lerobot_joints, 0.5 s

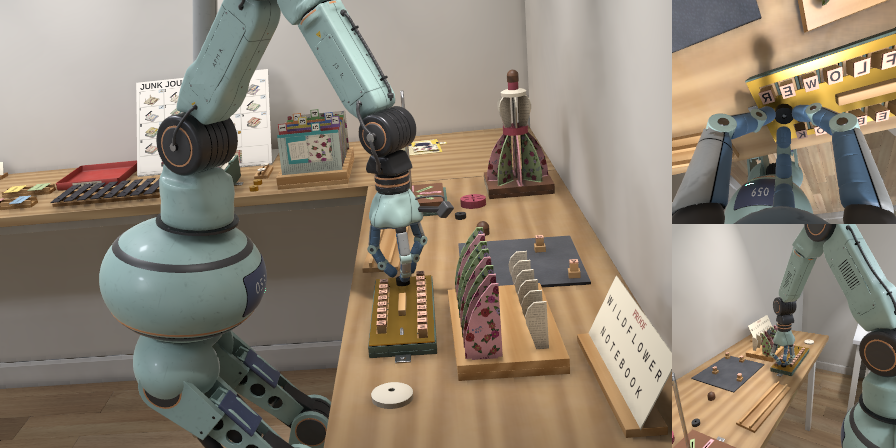R joints 24 21 119 8 31 102, 359 -172 48, 0 1 -100, -69 -72 0, 21, tips 0 -20 146, 19 9 146, -13 7 145. Torso joints 228. Base. Camera 525 -1549 604, -18 93 -31, 98 16 -11
{"j1.pos": 24.3, "j2.pos": 21.2, "j3.pos": 118.9, "j4.pos": 8.3, "j5.pos": 31.5, "j6.pos": 102.5, "grip.pos": 15, "thumb_x.pos": 0.0, "thumb_y.pos": -20.1, "thumb_z.pos": 145.9, "index_x.pos": 18.7, "index_y.pos": 8.6, "index_z.pos": 145.7, "middle_x.pos": -13.4, "middle_y.pos": 7.4, "middle_z.pos": 145.2, "t1.pos": 228.2, "forward.pos": 0.0, "left.pos": 0.0, "turn_left.pos": 0.0}

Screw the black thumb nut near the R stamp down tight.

{"j1.pos": 24.3, "j2.pos": 22.1, "j3.pos": 119.0, "j4.pos": 8.3, "j5.pos": 30.6, "j6.pos": 85.2, "grip.pos": 17, "thumb_x.pos": 0.0, "thumb_y.pos": -19.5, "thumb_z.pos": 146.4, "index_x.pos": 17.7, "index_y.pos": 9.9, "index_z.pos": 146.4, "middle_x.pos": -17.4, "middle_y.pos": 10.4, "middle_z.pos": 146.2, "t1.pos": 228.2, "forward.pos": 0.1, "left.pos": 0.0, "turn_left.pos": 0.0}
